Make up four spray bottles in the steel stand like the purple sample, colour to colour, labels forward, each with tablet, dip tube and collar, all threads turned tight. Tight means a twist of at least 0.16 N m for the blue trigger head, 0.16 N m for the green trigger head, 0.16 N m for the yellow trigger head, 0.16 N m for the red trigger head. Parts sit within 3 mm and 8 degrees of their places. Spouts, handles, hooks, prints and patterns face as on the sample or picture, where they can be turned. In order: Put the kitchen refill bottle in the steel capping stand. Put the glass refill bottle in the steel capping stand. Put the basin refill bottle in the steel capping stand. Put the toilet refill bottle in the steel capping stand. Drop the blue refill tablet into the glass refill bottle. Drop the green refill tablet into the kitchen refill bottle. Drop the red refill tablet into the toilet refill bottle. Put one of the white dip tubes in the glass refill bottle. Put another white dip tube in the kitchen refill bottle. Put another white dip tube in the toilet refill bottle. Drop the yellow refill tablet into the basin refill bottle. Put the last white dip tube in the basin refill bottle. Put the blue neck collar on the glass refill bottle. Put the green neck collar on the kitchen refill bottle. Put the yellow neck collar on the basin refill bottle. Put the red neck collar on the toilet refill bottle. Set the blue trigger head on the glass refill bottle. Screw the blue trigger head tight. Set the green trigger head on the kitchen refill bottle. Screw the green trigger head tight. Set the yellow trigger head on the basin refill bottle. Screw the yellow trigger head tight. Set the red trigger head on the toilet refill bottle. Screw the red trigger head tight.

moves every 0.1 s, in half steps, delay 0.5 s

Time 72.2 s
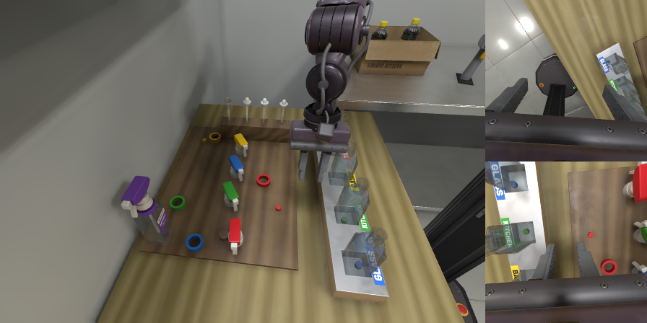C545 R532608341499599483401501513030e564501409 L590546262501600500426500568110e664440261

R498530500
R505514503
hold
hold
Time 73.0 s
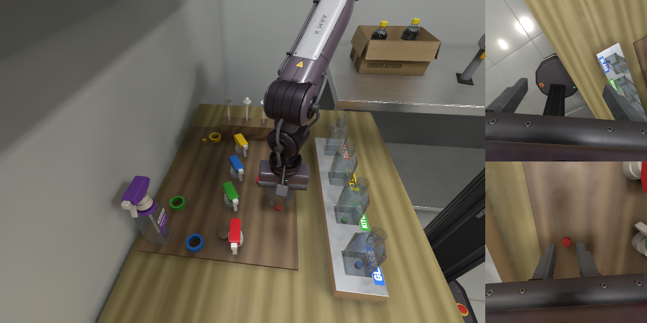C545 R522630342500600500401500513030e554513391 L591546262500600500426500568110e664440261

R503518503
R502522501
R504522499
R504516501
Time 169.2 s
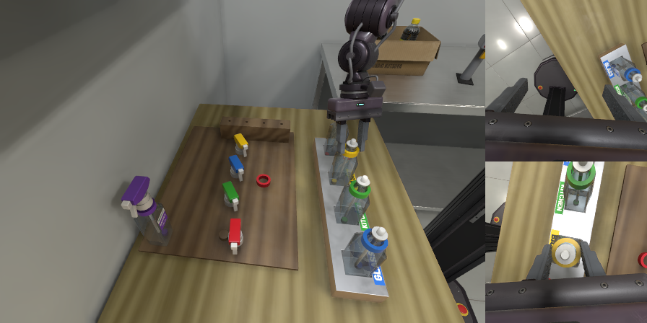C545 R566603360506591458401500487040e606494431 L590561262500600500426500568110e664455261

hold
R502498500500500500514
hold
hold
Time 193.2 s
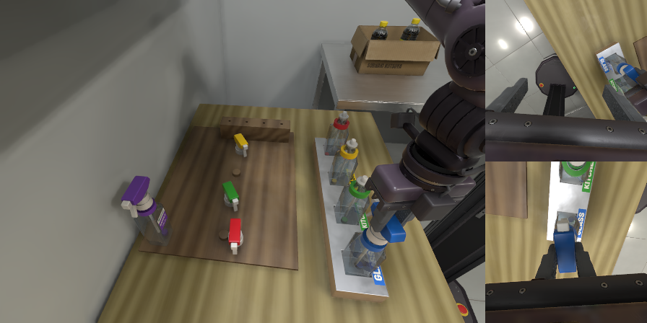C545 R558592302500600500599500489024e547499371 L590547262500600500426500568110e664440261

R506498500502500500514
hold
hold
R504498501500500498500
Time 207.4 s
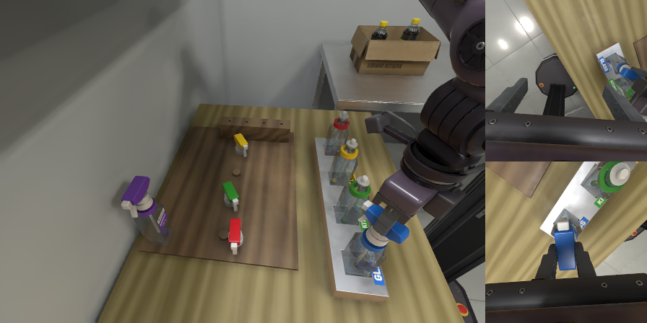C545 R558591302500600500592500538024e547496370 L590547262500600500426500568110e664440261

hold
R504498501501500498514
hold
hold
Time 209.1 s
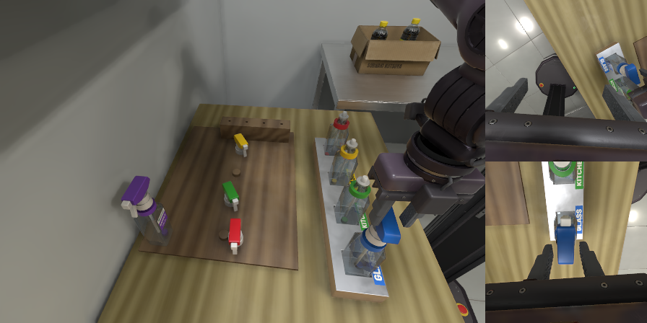C545 R558585302501600500600499503038e547492370 L590547262500600500426500568110e664440261

R504498501499394502500e501488496
R504498501500394500500
R504498501500394500500
R502500501500394500500
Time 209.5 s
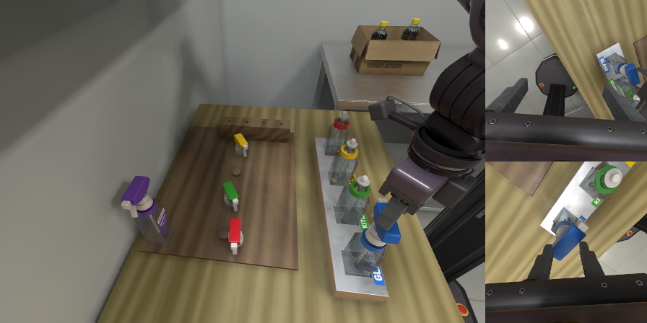C545 R558585302501600500568499573038e547490370 L591547262500600500426500568110e664440261

R502498500500396500500
R502498500500396500500
R504498501500394500500
R504502501500400500500e500490494
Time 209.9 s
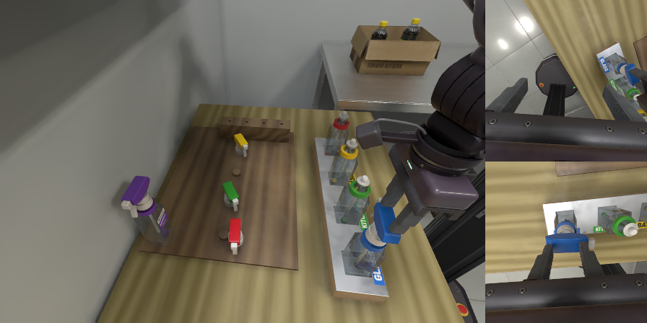C545 R558585302500600501493499600038e547488369 L591547262500600500426500568110e664440261

R504522499500424500500
R502538500500452500500
R502528501500476500500
hold
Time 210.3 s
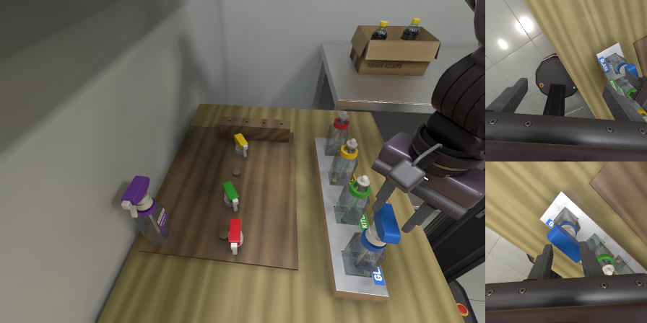C545 R558585302500600500423500564038e548487369 L590547262500600500426500568110e664440261

hold
hold
hold
R504498499
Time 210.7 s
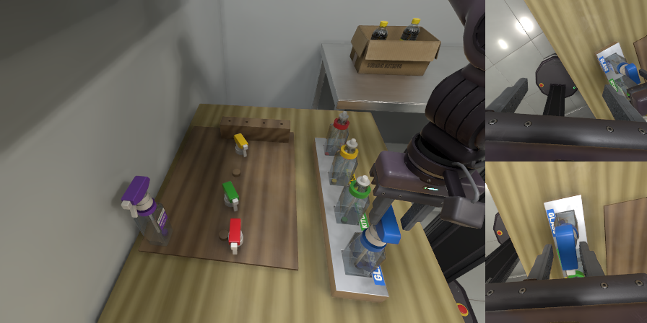C545 R558591302500600501402500519038e547488367 L591547262500600500426500568110e664440261

R504498499500500500462
hold
hold
hold
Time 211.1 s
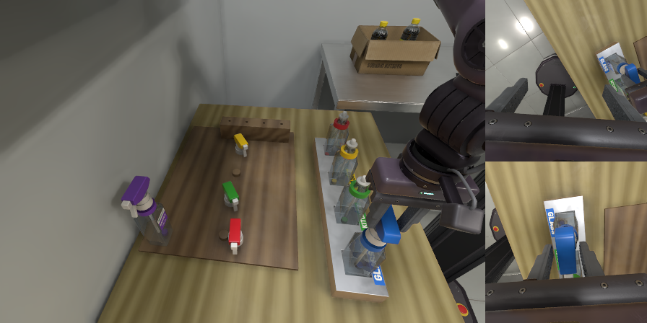C545 R558591302500600500402500517038e547488367 L591547262500600500426500568110e664440261

hold
hold
hold
hold
hold
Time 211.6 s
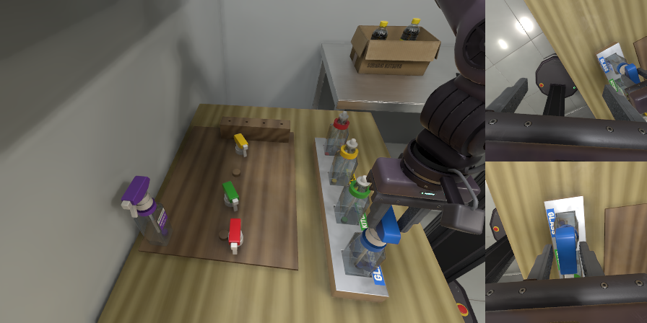C545 R558591302500600500402500517037e547488367 L590547262500600500426500568110e664440261

hold
R502500500500516500500
R502502500500538500500
R504502501498566500500
R504502501499590502500
R502502501500600502500
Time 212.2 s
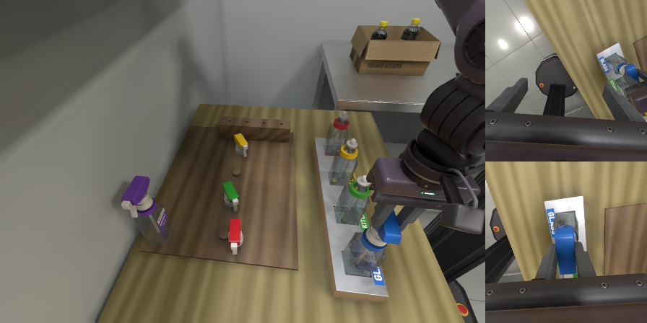C545 R558591302500600500402500518024e547488367 L591547262500600500426500568110e664440261

R502502501500604500500
R502500501500604500500
R504500501500604500500e500506498
R504500501502602500500
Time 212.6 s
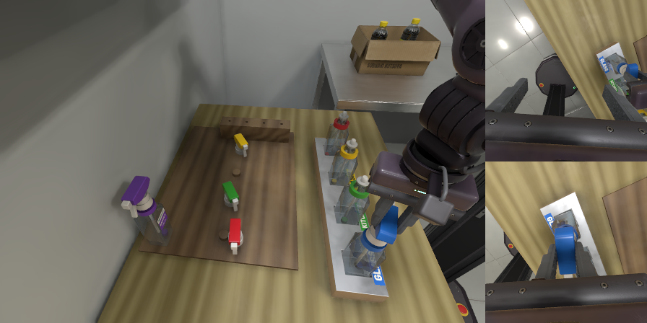C545 R558591302500600500420500561024e547490368 L591547262500600500426500568110e664440261

R504500501502602500500
R504500501502602500500
R504500501502602500500e499506494
R504500501500604500500
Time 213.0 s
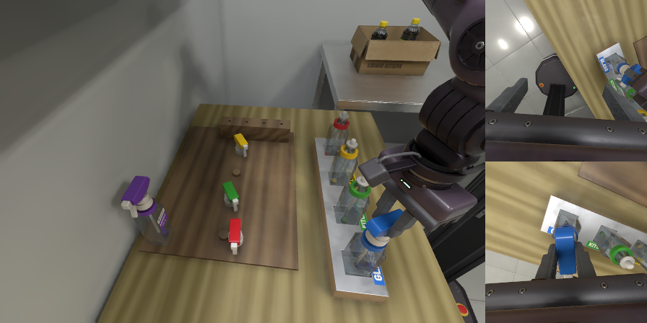C545 R558591302500600500488500599024e547493369 L590547262500600500426500568110e664440261

R504500501500604500500
R504500501502602500500
R504500501501598498500e500508498
R504498501500582498500
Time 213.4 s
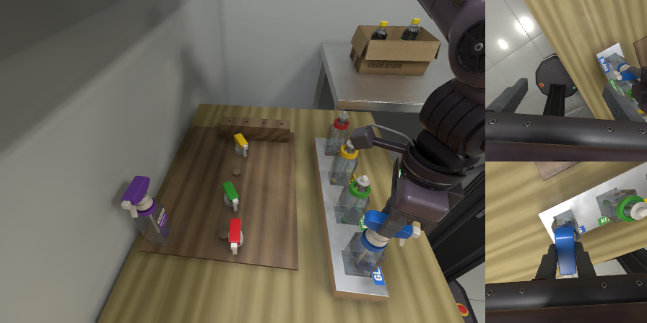C545 R558591302500600500562500579024e547495369 L590547262500600500426500568110e664440261

R504498501500560500500
R504498501500534500500
hold
hold
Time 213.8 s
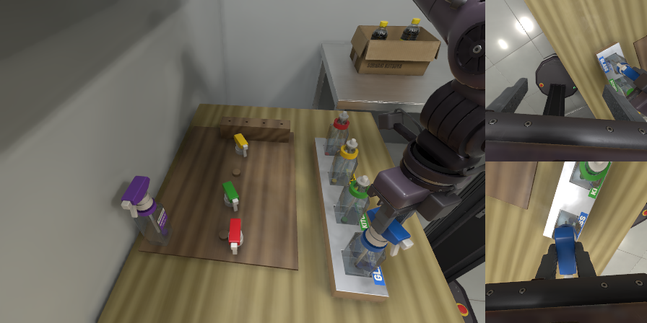C545 R558591302500600500599500512024e547497370 L591547262500600500426500568110e664440261

R504498501501502498518
hold
R504498501500500500500
hold
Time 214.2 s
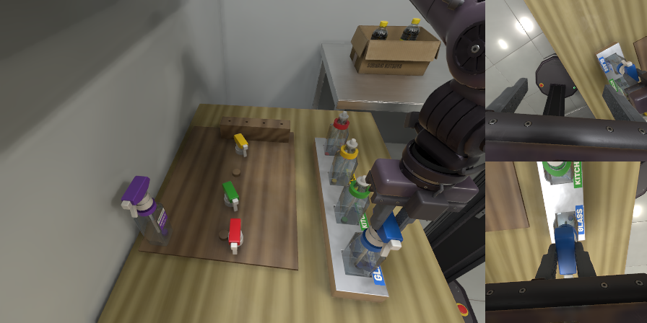C545 R558591302500600500599500484024e547498370 L590547262500600500426500568110e664441261

hold
hold
hold
hold
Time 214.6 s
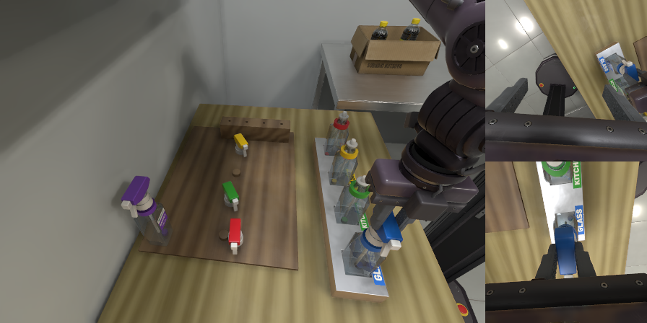C545 R558591302500600500599500485024e547498370 L590547262500600500426500568110e664440261

R504484499
R502470500e501476496
R491462504500496500500e503464503
R475464508500488500500e504466509
R453474518502466500500e505474513
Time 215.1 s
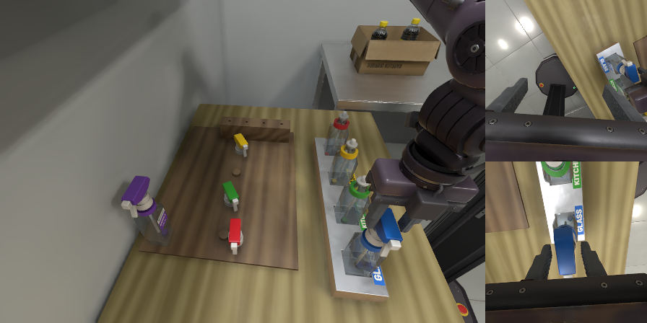C545 R558591302500600500599500484042e547498370 L591547262500600500426500568110e664441261

R436486524504442501500e503484514
R437496528504428501500e503492512
R445502528502424501500e503496512
R453506526502424501500e502498510
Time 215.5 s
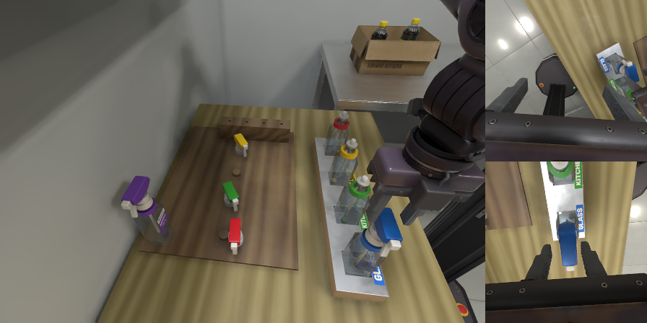C545 R554584303500600500600500492042e547491372 L591547262500600500426500568110e664440261

R455508528503424503500e502500508
R458512531503424503500e502510516
R459514533503422503500e503512520
R459518535501422506500e505508521
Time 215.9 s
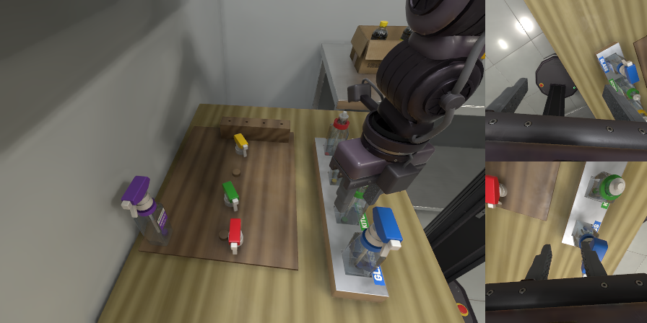C545 R541583309500600503592499539042e548489376 L590547262501600500426500568110e664440261

R459518533501424504500e506506523
R461520535501424504500e506518525
R465522534499424504500e509518529
R466522535499422504500e510522531
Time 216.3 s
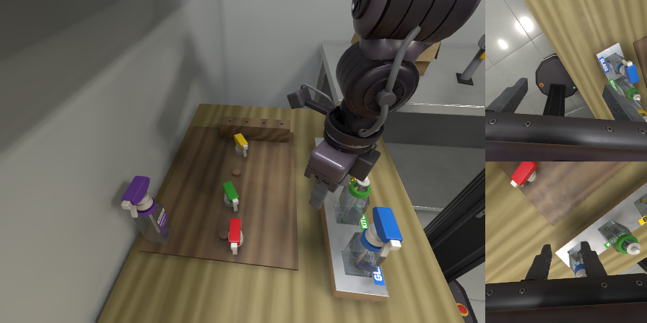C545 R531586316496600504555499583042e549491380 L591547262500600500426500568110e664440261

R465520534499422504500e510524531
R466524535499424504500
R466526535499424504500
R465526534497422505500
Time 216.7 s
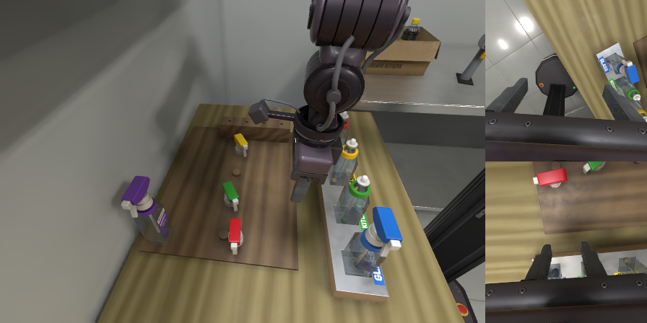C545 R521591323492600500500500600042e551493387 L590547262500600500426500568110e664441261

R465524534497422503500
R466526535497424503500
R467526533497424503500
R467526531497422503500e489514482
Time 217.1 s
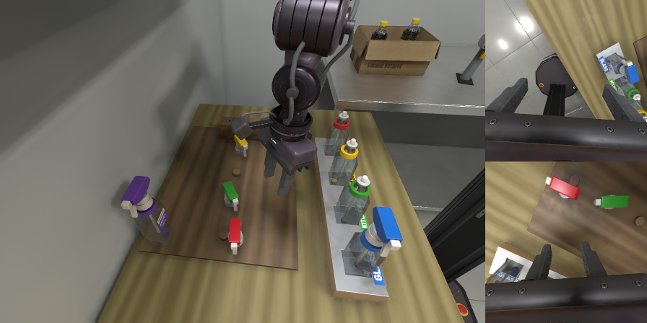C545 R513597331491599494444500583042e554498394 L591547262500600500426500568110e664440261

R464528530496424501500
R462532530496424501500
R460532531496428501500
R462536528498442500500
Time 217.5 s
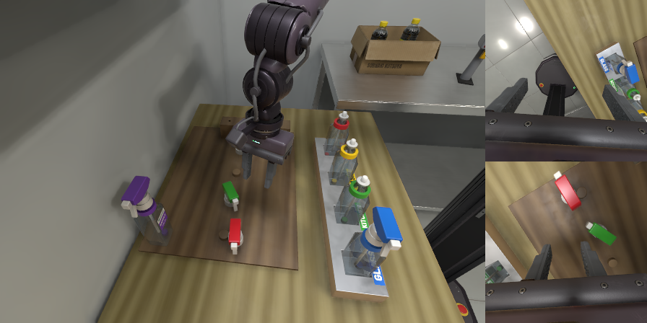C545 R504603339495599487407500537042e555499395 L591547262500600500426500568110e664440261

R467540523498460500500
R481534513498480500500
R495524505
R503512503
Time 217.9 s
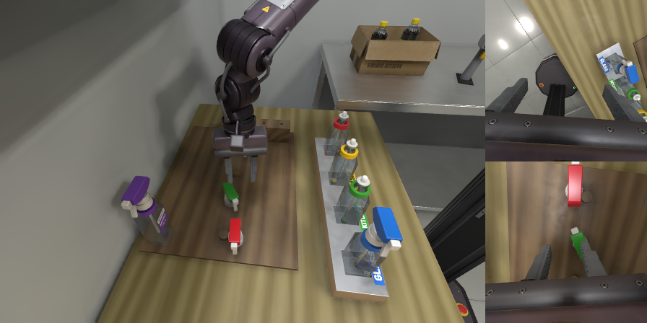C545 R495611346504599484402500481042e551502387 L590547262500600500426500568110e664440261

R505502503500500502500
hold
hold
R502506500
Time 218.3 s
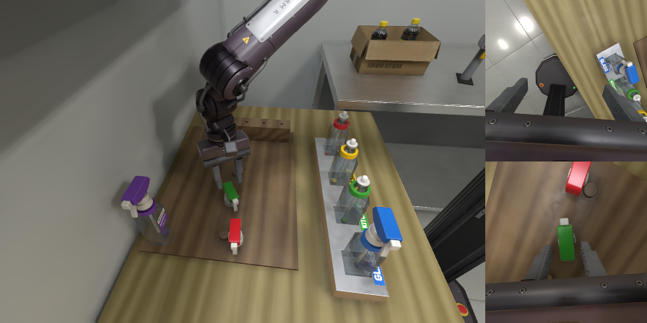C545 R490619349507598483407500462042e548507377 L590547262500600500426500568110e664440261

R502518501
R504528501
R504530501
R504526501
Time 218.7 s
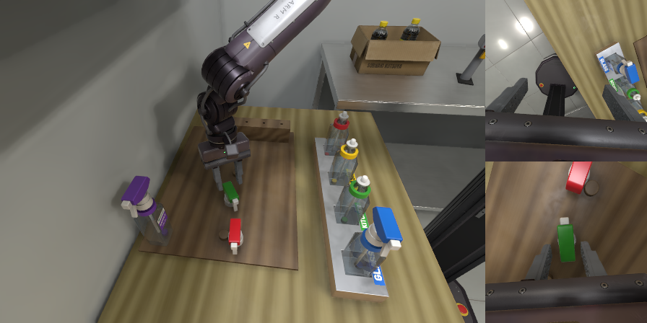C545 R490620349507598484407500462042e548507377 L591547262500600500426500568110e664440261

R504520501
R504510499
hold
hold
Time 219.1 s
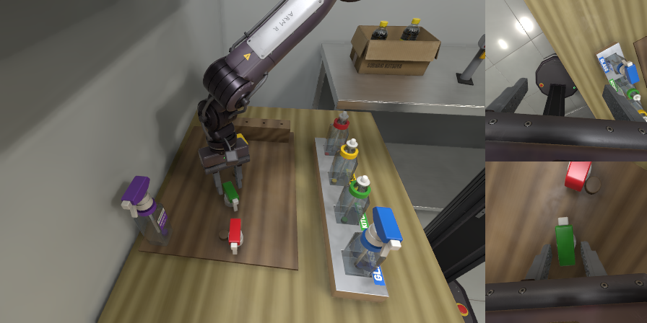C545 R490626349507598484407500462042e548512374 L590547262500600500426500568110e664440261

hold
hold
hold
R504494501
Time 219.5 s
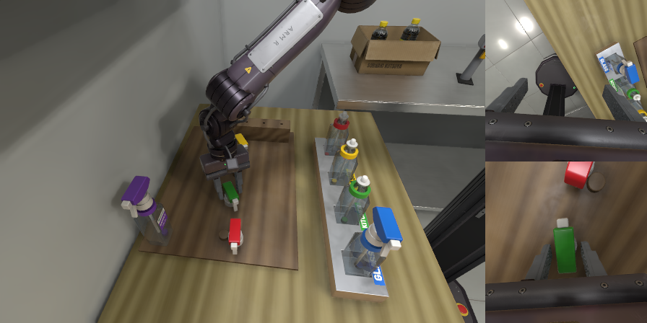C545 R489629349507598484407500462042e548514372 L591547262500600500426500568110e664440261

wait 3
R504496501500500500460
R504496501500500500460
R504498501500500500460
hold
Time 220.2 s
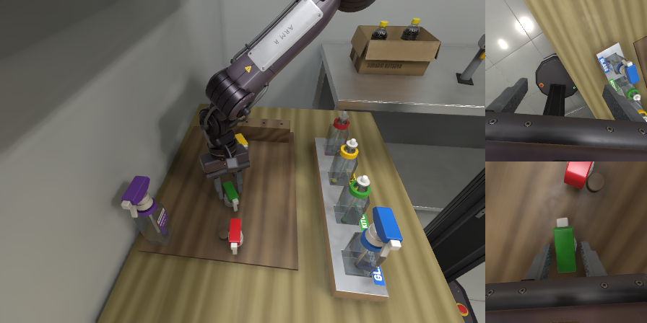C545 R489629349507598484407500462042e548514373 L591547262500600500426500568110e664440261

R504496501500500500460
hold
hold
hold
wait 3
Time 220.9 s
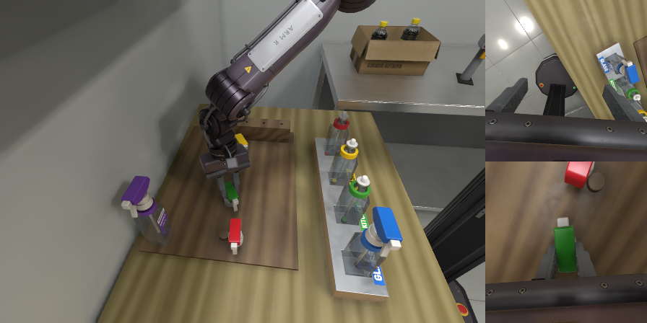C545 R490629349507598484407500462024e548514372 L591547262500600500426500568110e664440261

hold
R504482499
R508464498
R522448490500502500500
R540438480500506500500
R559436463500512500500
R568438450500518500500
R570440441500520500500
